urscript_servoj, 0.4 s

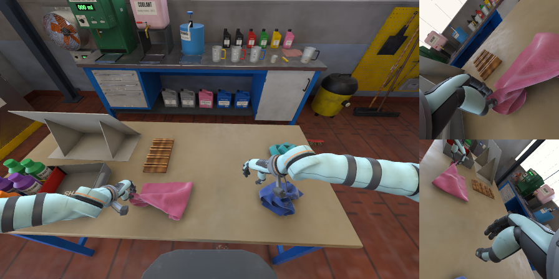R joints 49 68 -66 129 63 -57 52, 377 -151 1002, 0 0 -100, 72 69 0, 30, tips 13 18 105, 18 61 105, 3 61 105. L joints 34 80 -76 126 26 -57 102, 350 302 910, 0 -1 -100, -100 5 0, 0, tips 15 -38 102, 18 -49 106, 5 -46 104. Torso joints 372. Base. Head 0 45. Camera 85 1 1504, 69 0 -72, 0 -100 0
servoj([0.8514, 1.1867, -1.1594, 2.2436, 1.0935, -0.9913, 0.8992]) # right
rq_move(159) # right
set_thumb([0.013, 0.018, 0.105]) # right
set_index([0.018, 0.061, 0.105]) # right
set_middle([0.003, 0.061, 0.105]) # right
servoj([0.5995, 1.4019, -1.3277, 2.2054, 0.4604, -0.9894, 1.7871]) # left
rq_move(255) # left
set_thumb([0.015, -0.038, 0.102]) # left
set_index([0.018, -0.049, 0.106]) # left
set_middle([0.005, -0.046, 0.104]) # left
set_torso([0.372])
set_base([0.000, 0.000, 0.0000])
set_head([0.0015, 0.7848])

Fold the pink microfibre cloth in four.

set_thumb([0.013, 0.017, 0.104]) # right
set_index([0.018, 0.060, 0.105]) # right
servoj([0.5706, 1.4144, -1.3279, 2.1691, 0.4127, -0.9273, 1.7777]) # left
set_thumb([0.018, -0.065, 0.084]) # left
set_index([0.016, -0.023, 0.092]) # left
set_middle([0.004, -0.037, 0.099]) # left
set_base([0.000, 0.000, -0.0004])
